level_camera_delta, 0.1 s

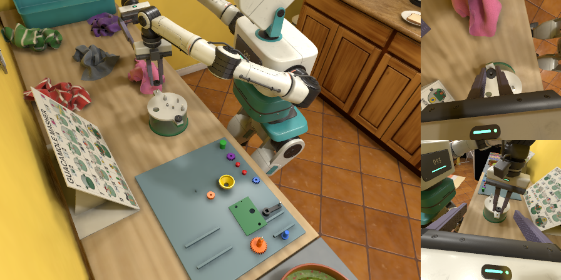R -199 652 1074, 49 43 -76, -84 0 -54, 128. L -171 751 955, 1 100 -1, 96 0 29, 25. Base. Camera 893, 4 75 66, 100 -6 0

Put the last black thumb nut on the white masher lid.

R500500499 L499515497501500501475 B500500500
